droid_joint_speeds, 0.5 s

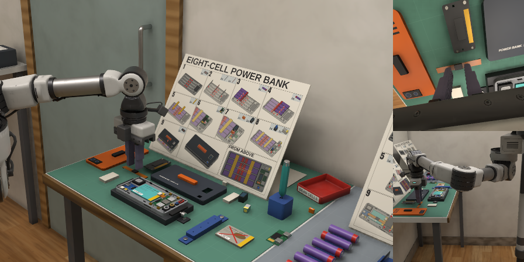R joints -80 94 80 114 82 97 130, 648 174 880, 0 0 -100, 26 -96 0, 23. Torso joints 539. Base. Camera 132 -911 1466, 51 77 -38, 84 -53 3

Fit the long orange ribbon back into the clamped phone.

[0.00, -0.03, 0.05, 0.02, 0.05, -0.04, 0.00, 0.79, 0.000, 0.000, 0.000, 0.000]
